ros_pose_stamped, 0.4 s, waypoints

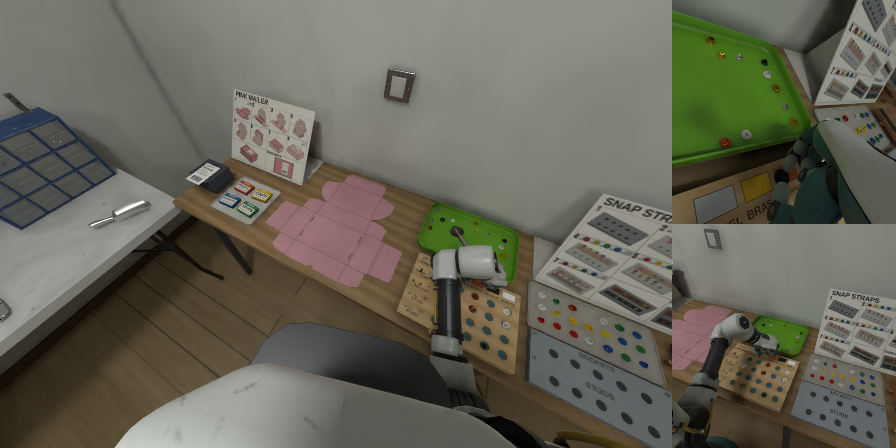R 424 -344 838, 0 0 -100, 42 -91 0, 6, tips 18 32 106, 18 61 108, 7 44 66, -10 42 59, -22 41 53. Base. Camera 68 12 1498, 58 12 -80, 20 -98 0
pose: {position: {x: 0.4239, y: -0.3440, z: 0.8382}, orientation: {x: -0.976, y: -0.217, z: -0.002, w: 0.001}}
gripper: {position: 0.0056}
thumb: {thumb_x: 0.0179, thumb_y: 0.0319, thumb_z: 0.1065}
index: {index_x: 0.0180, index_y: 0.0606, index_z: 0.1079}
middle: {middle_x: 0.0066, middle_y: 0.0444, middle_z: 0.0660}
ring: {ring_x: -0.0099, ring_y: 0.0419, ring_z: 0.0585}
little: {little_x: -0.0219, little_y: 0.0406, little_z: 0.0534}
base: {forward: 0.0000, left: 0.0000, turn_left: 0.000}

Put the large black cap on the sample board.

pose: {position: {x: 0.3618, y: -0.3922, z: 0.8326}, orientation: {x: -0.946, y: -0.325, z: 0.001, w: 0.002}}
gripper: {position: 0.0000}
thumb: {thumb_x: 0.0185, thumb_y: 0.0346, thumb_z: 0.1051}
index: {index_x: 0.0191, index_y: 0.0568, index_z: 0.1067}
middle: {middle_x: 0.0066, middle_y: 0.0445, middle_z: 0.0660}
ring: {ring_x: -0.0101, ring_y: 0.0413, ring_z: 0.0587}
little: {little_x: -0.0214, little_y: 0.0406, little_z: 0.0541}
base: {forward: 0.0000, left: -0.0001, turn_left: 0.000}
